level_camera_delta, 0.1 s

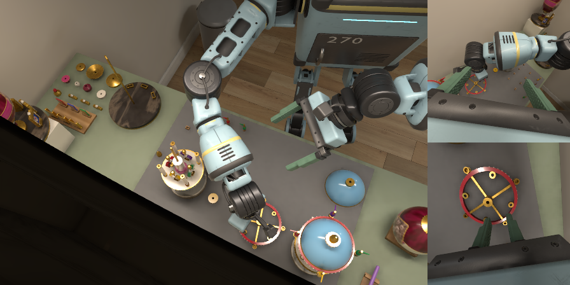R 5 986 200, 0 100 0, -57 0 -82, 31. L 94 684 305, -75 64 -16, -20 1 98, 110. Base. Camera 1051, -9 91 41, 100 9 0

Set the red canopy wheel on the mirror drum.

R499500500500500500500 L500500500 B500500500
